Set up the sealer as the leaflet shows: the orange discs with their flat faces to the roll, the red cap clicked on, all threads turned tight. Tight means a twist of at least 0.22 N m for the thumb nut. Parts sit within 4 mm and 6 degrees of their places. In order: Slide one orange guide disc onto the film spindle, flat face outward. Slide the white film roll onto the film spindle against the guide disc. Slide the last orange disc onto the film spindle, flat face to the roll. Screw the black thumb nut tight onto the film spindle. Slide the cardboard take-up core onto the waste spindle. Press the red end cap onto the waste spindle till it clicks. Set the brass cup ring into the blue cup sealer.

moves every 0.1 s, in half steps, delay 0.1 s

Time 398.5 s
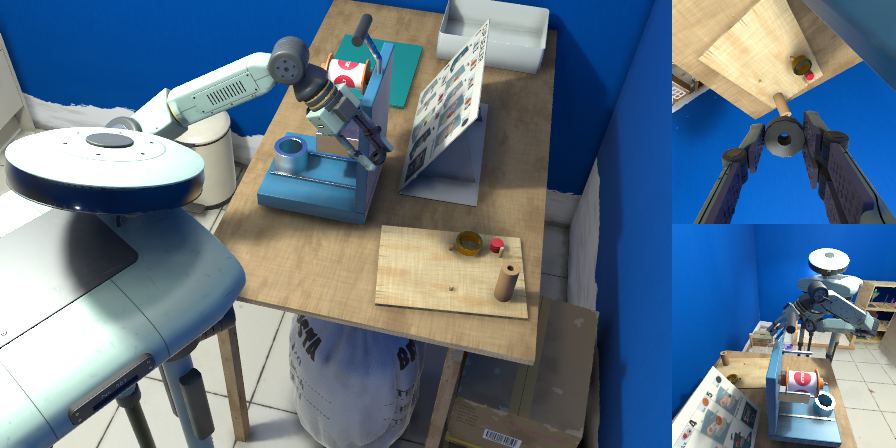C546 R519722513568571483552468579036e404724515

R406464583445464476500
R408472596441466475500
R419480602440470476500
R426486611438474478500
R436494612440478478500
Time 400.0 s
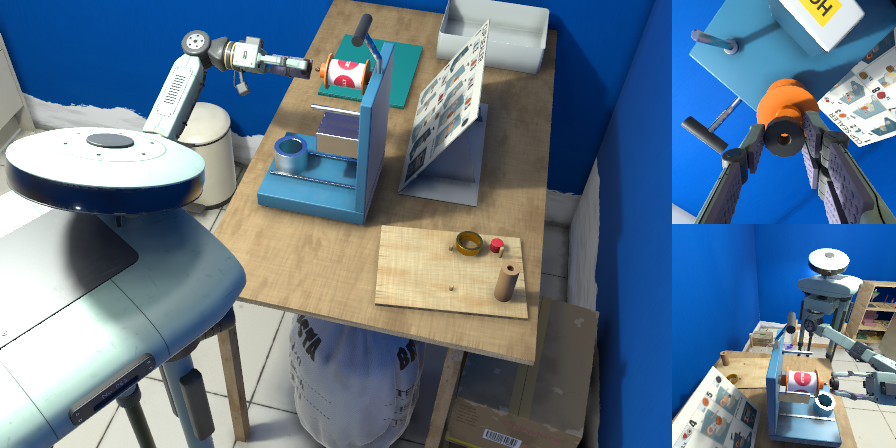C546 R484726590597500476518568571036e405758522

R502500501
hold
hold
R505500497
R509500497
R511502497
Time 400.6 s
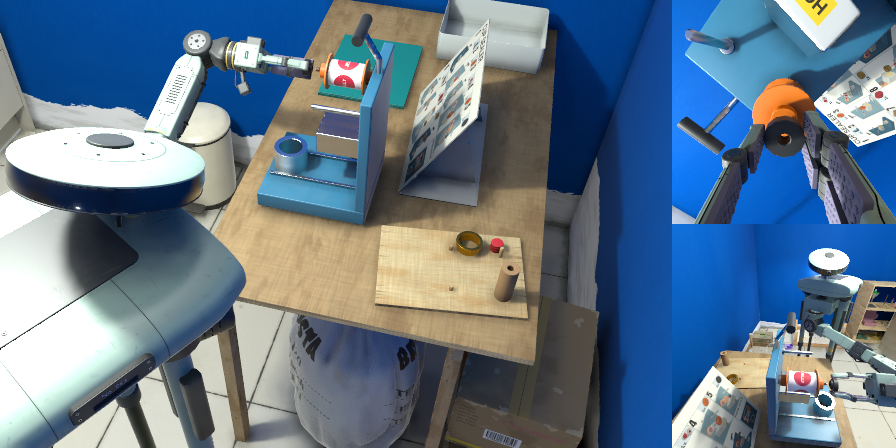C546 R485727590597500476518568571036e406757522

R511502497
R511500497
R512500495
R511500497
R509500497
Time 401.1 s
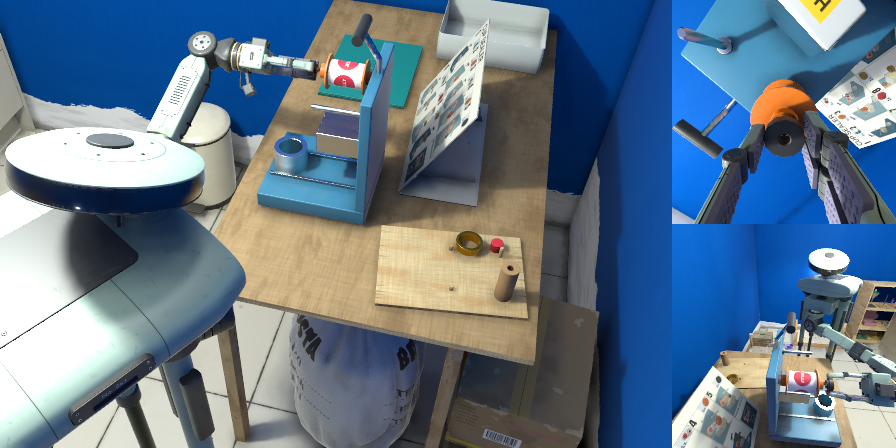C546 R488727589597500476518568571036e406758522

R507500498
hold
R504500499
hold
R504500499507500498500
R504500499545500490500
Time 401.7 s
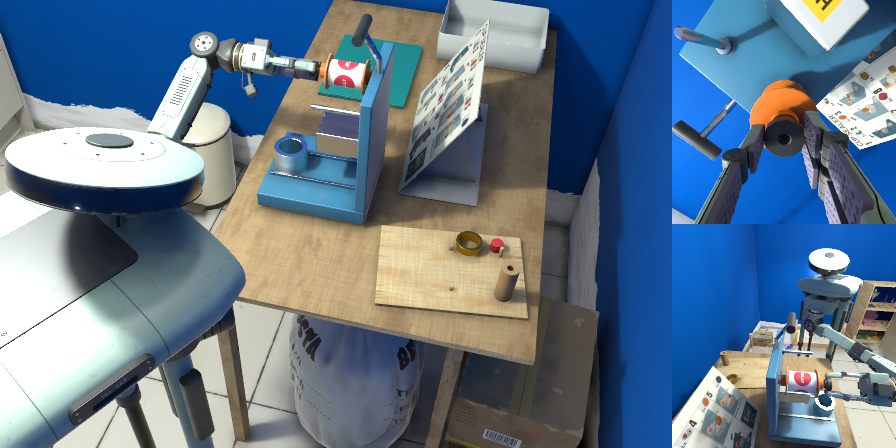C546 R489727589597500476518568571036e406758522

R504500499587500478500
R504500499605500473500
R504500499610500473500
R504500499610500471500
R504500499610500473500
